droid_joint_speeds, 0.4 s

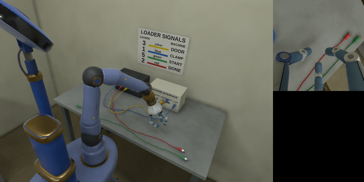R joints -17 2 -43 122 -28 42 150, 394 -251 95, 12 -43 -89, -92 -38 6, 36, tips 0 -26 147, 22 13 147, -22 13 147. Torso joints 394. Base. Camera -400 -539 874, 72 43 -55, 53 -85 3

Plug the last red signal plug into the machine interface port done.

[0.53, 0.47, -0.15, -0.24, 0.46, -0.20, -0.35, 0.75, 0.000, 0.000, 0.000, 0.000, 0.000, 0.000, 0.000, 0.000, 0.000, 0.000, 0.000, 0.000, 0.000]
